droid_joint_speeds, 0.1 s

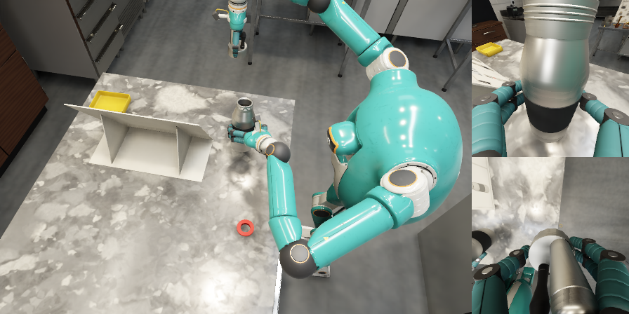R joints 112 61 -80 63 -73 104 -67, 548 -283 1174, 1 1 -100, 10 -99 -1, 59, tips 0 -37 145, 12 37 146, -12 40 146. L joints 72 57 -62 124 -138 40 -52, 479 -21 1044, 53 -72 -45, -83 -54 -11, 71, tips 0 46 145, 12 -42 147, -12 -42 147. Torso joints 482. Base. Camera 409 697 1912, 7 -56 -82, -99 -16 2

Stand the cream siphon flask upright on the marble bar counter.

[0.00, 0.00, 0.00, -0.01, 0.00, 0.00, -0.01, 0.65, 0.000, 0.000, 0.000, 0.000, 0.000, 0.000, 0.000, 0.000, 0.000, -0.80, -0.13, 0.46, 0.11, -0.82, -0.20, 0.43, 0.55, 0.000, 0.000, 0.000, 0.000, 0.000, 0.000, 0.000, 0.000, 0.000, 0.000, 0.000, 0.000, 0.00]
